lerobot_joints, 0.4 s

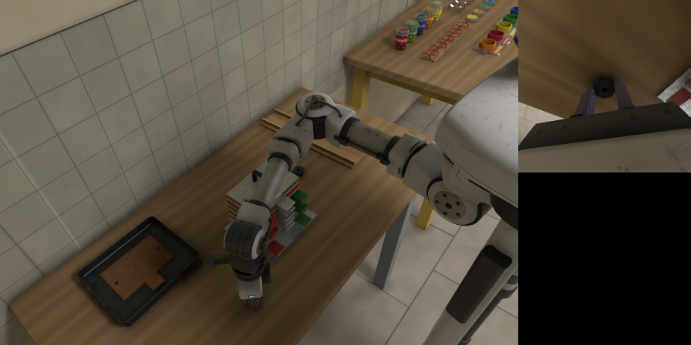R joints -3 92 -98 118 -92 82 -116, 447 377 17, 0 0 -100, 84 -55 0, 32. Torso joints 665. Base. Camera 53 582 856, 60 -39 -70, -60 -80 -7
{"j1.pos": -2.8, "j2.pos": 91.7, "j3.pos": -98.1, "j4.pos": 117.7, "j5.pos": -92.2, "j6.pos": 82.0, "j7.pos": -116.4, "grip.pos": 29, "t1.pos": 665.3, "forward.pos": 0.0, "left.pos": 0.0, "turn_left.pos": 0.0}

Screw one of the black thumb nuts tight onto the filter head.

{"j1.pos": -1.4, "j2.pos": 94.2, "j3.pos": -94.5, "j4.pos": 118.2, "j5.pos": -88.4, "j6.pos": 84.1, "j7.pos": -117.5, "grip.pos": 20, "t1.pos": 665.3, "forward.pos": 0.0, "left.pos": 0.0, "turn_left.pos": 0.0}
